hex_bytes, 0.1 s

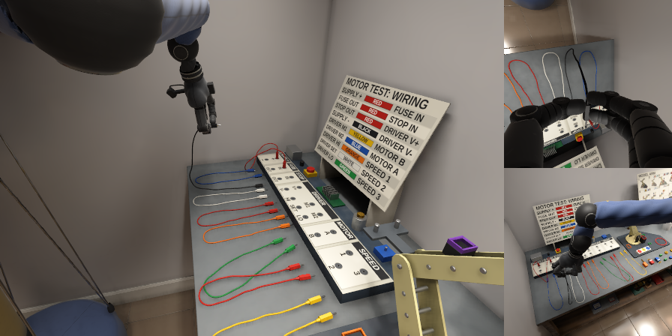R -143 282 820, 11 93 36, -4 -36 93, 2, tips 0 -15 158, 15 7 160, -15 12 160. Base. Camera 538, 0 47 88, 100 0 0

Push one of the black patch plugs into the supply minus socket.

8878386C477280B886FFF8008008008008008008007F37FC800800800
